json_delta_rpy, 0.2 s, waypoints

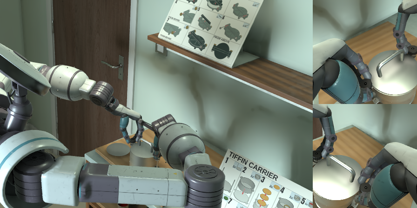R 701 -21 992, -10 23 -97, 92 38 0, 17, tips 18 41 152, 34 76 155, 9 80 154. L 681 132 991, -4 -26 -96, -99 14 1, 16, tips 22 -39 153, 34 -77 154, 9 -75 154. Base. Camera -379 -1217 2075, 58 66 -47, 77 -63 7

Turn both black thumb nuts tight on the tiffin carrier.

{"right": {"position": {"x": -0.4, "y": -0.2, "z": 0.8}, "rotation": {"roll": 0.1, "pitch": 0.0, "yaw": 0.0}, "grip": 0.02, "thumb": {"thumb_x": 3.8, "thumb_y": 14.0, "thumb_z": -4.0}, "index": {"index_x": -1.7, "index_y": -8.8, "index_z": -2.9}, "middle": {"middle_x": -0.2, "middle_y": -4.7, "middle_z": -1.7}}, "left": {"position": {"x": -0.6, "y": 0.0, "z": 0.6}, "rotation": {"roll": 0.0, "pitch": 0.0, "yaw": 0.2}, "grip": 0.15, "thumb": {"thumb_x": 0.0, "thumb_y": 1.1, "thumb_z": 0.0}, "index": {"index_x": 0.2, "index_y": -1.1, "index_z": 0.1}, "middle": {"middle_x": 0.8, "middle_y": -1.0, "middle_z": 0.0}}, "base": {"forward": -0.1, "left": 0.0, "turn_left": 0.0}}
